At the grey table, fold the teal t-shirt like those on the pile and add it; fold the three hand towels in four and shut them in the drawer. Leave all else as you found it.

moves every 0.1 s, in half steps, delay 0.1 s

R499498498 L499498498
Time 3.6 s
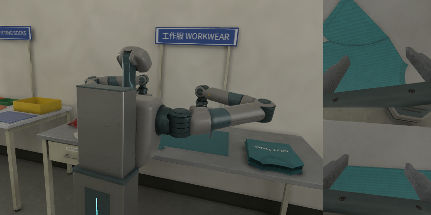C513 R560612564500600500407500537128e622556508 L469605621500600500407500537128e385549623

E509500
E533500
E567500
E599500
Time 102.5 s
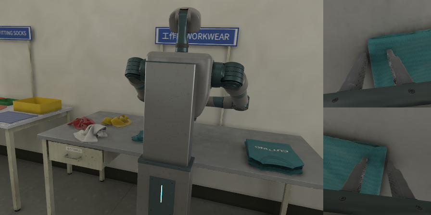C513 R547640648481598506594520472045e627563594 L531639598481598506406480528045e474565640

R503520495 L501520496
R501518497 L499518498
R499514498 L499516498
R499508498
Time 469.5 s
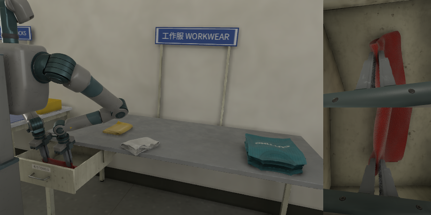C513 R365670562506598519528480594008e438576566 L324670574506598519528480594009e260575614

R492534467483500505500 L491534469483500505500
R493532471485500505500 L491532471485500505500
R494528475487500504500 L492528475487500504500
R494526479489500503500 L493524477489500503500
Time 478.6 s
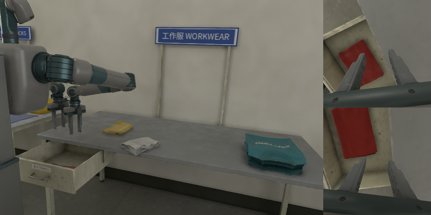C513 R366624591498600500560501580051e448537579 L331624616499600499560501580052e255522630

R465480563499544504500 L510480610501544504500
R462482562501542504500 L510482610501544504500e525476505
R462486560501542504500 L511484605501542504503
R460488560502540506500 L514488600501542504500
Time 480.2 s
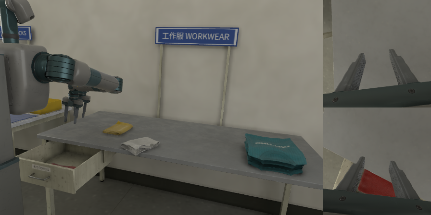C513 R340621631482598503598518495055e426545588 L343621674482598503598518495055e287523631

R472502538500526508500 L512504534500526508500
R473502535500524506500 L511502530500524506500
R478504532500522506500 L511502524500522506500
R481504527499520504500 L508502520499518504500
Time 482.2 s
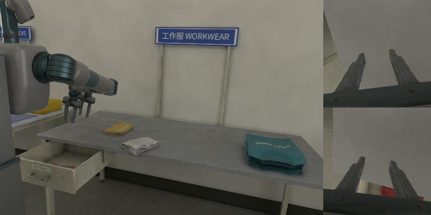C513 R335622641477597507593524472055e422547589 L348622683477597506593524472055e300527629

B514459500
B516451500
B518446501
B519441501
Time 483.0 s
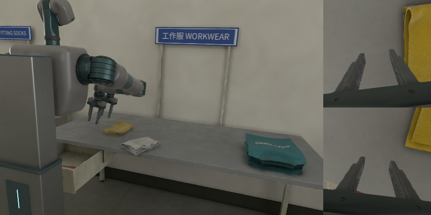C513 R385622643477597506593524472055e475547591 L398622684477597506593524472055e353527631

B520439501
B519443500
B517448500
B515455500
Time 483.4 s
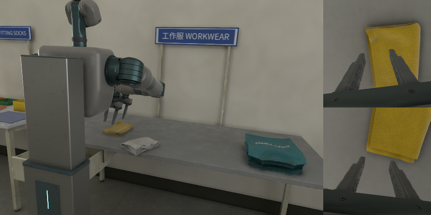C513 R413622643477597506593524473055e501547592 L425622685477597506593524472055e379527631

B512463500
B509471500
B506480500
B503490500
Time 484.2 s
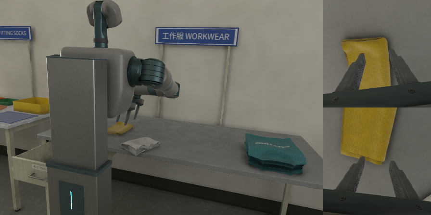C513 R430622644477597506593524473055e516547592 L442622685477597506593524473055e394527632

hold
hold
hold
hold
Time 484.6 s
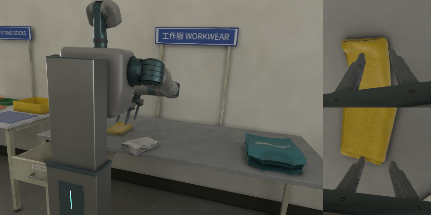C513 R430622644477597506593524473055e516547592 L442622685477597506593524472055e394527632

L499498496
R499504498 L499504496
R499512498 L501512496
R499522498 L501520498
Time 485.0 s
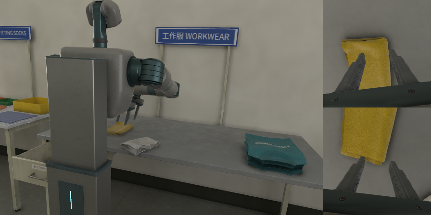C513 R430623644477597506593524473055e516548592 L442623685477597506593524472055e394528632

R499528498500502500500 L499526498500502500500
R499534498 L499532498
R498538499 L499538498
R498542499502502499500 L499540496502502499500
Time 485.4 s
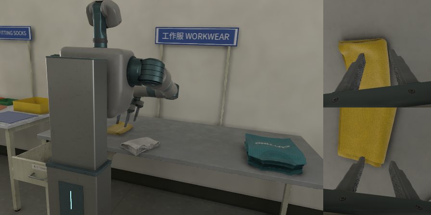C513 R430628644477597506593524472055e514551591 L442628685477597506593524472055e396532631

R498542499 L499542498
R498542499502504499500 L499542496
R498542499 L501540498500502500500
R498538499 L501536498
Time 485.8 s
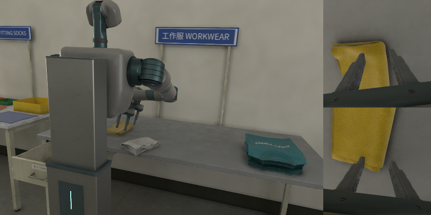C513 R429636644477597507593524471055e513555590 L442636685477597507593524471055e398537629

R499534498 L501534496502502499500
R499528498 L499528496502502499500
R498522499500502500500 L499522496
R498512499
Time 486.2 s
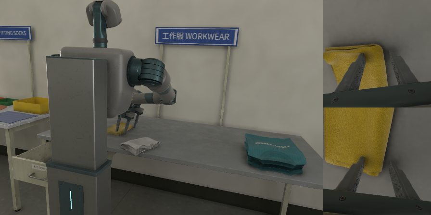C513 R429642644477597507592524470055e511559589 L442642685477597507592524470055e399541628

L499504498
hold
hold
R498502499501500502495 L498502499501500504496
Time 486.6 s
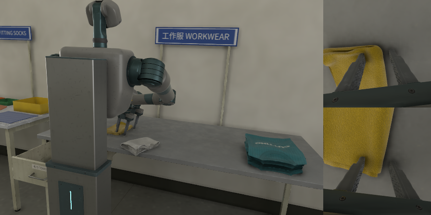C513 R429642644477597508592524469055e511559589 L442642685477597507592524470055e399542628

R496502499502500506490 L496502499502500506491
R494502500502500508500 L492502500502500508500
R496500499502500508495 L491500498502500508495
R492502500502500508500 L489502499504500507500
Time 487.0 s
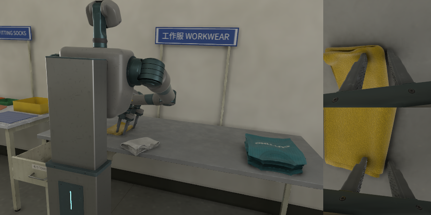C513 R428642645475596508591527470040e512560588 L442642685474596508592527470041e402542627

R492500500502500508494 L489500499504500507494
R490500501503500510500 L489502499503500510500
R492500500503500510496 L491500498503500510496
R494500500505500511500 L491500498503500511500
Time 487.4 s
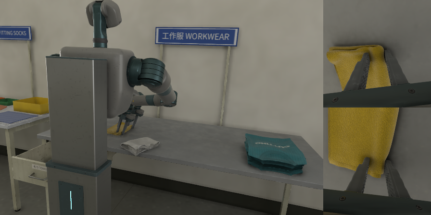C513 R427642645470595510590532470031e513561587 L441642686470595510590532471031e404543626

R494500500506500513495 L489500499503500511495
R492500500505500515500 L487500500505500515500
R492500500505500515494 L489500499505500515494
R492500500505500517500 L489502499506500519500
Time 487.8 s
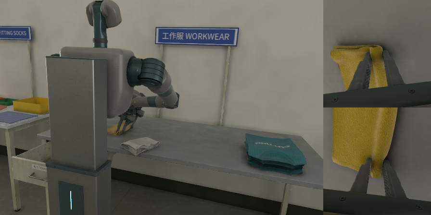C513 R426642645463592512587539471021e517564585 L440642686463592512588539471022e409544624

R494500500506500519500 L489500499508500519500
L491500498507500515500
R496502499502500508500
R496502499
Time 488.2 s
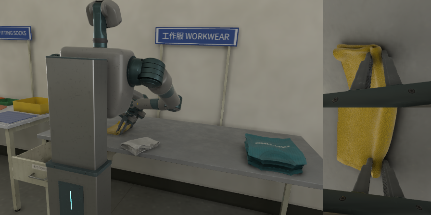C513 R425642645455588515584547472021e520567583 L439642686455588515584547473022e414546622

R496502499501500502490 L491502498501500502490
R496502499500500500490 L491502498500500500490
R498502499500500500492 L493502498500500500492
R498500499500500500492 L497500497500502500492
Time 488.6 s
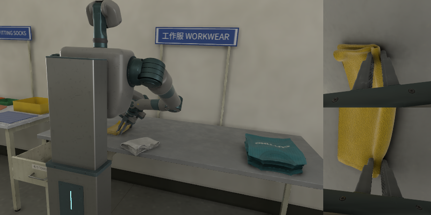C513 R425642646454587515583549472017e520567582 L439642686454587515583548473016e415547621

R499502496500500500492 L497500497500502500493
R499502496500500500492 L497502497500500500493
R499502496500500500493 L497502497500500500493
R499502496500500500493
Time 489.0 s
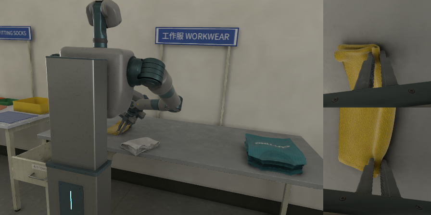C513 R425642646454587516583549473014e520567582 L439642687454587515583549473013e415547621

R499502496499500498493
hold
hold
hold
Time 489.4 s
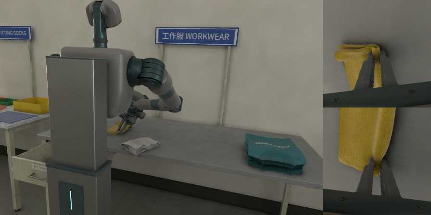C513 R425642646454587516583549472014e520567582 L439642687453587515583549473013e415547621

R499502498498498501500
hold
hold
hold
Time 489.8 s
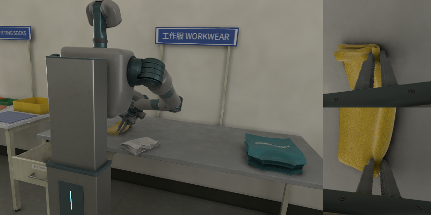C513 R425642646453587515583549473014e520567582 L439642687453587515583549473013e415547621

hold
R499494496499500496500 L495496497499500496500
R497488497498500494500 L493488498498500494500e481482512
R493480498497498490500 L489480499497500490500e467470522
R491474498497498489500 L489474499497498489500
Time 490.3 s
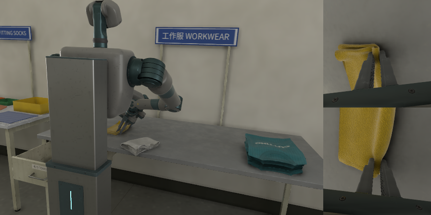C513 R425641646455588515584547472014e520566583 L438641687455588515584548472012e412544623

R489466499496498487500 L487466498496498487500
R491464497496498487500 L489462497498498486500
R491458497498498486500 L489458497497498484500
R492456494497496484500 L488456495495498485500
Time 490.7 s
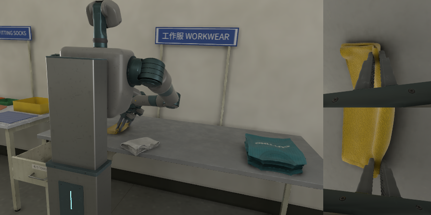C513 R423636646462591513587540472014e516560587 L437636687462591513587541472012e402536628

R496452495497496482500 L486452496495496483500
R498450492495496483500 L486448494495496483500
R499444490495494483500 L485444492495492483500
R500440487495490483500 L485438492497490482500e444454515
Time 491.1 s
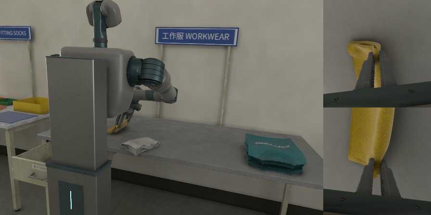C513 R422628645471595510591531473014e512552591 L434628687471595510591531473011e390529632

R502434485497488482500 L483432491497488482500e439452512
R503430482497488482500 L482428489497488482500
R504430480497488482500 L483430484495488483500
R504434478496488480500 L484434480495488483500
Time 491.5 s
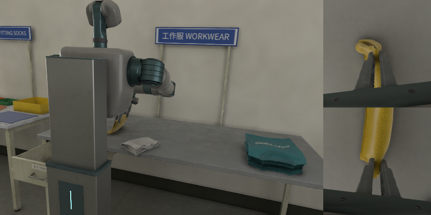C513 R423617643480598507595521479014e508543595 L431617685481598507596520479011e377520634

R503444476497484482500 L485444479495484485500
R507454473497480484500 L488454474497480484500
R511464466498474488500 L491464469498472488495
R521470460498468492500 L493468464500468492495
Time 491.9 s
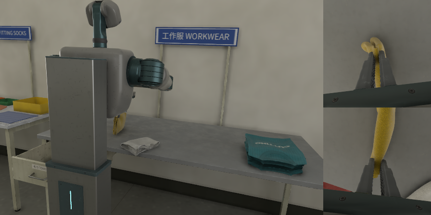C513 R423608639490599504599511488014e505535597 L429608682490599504599510488010e366515634

R534474452498464494500 L495474456498464494495e470482497
R545474447498462494500 L495474449499462496500
R552476443498462494500 L495476441499460496500
R559480440498462494500 L491480436500460494500
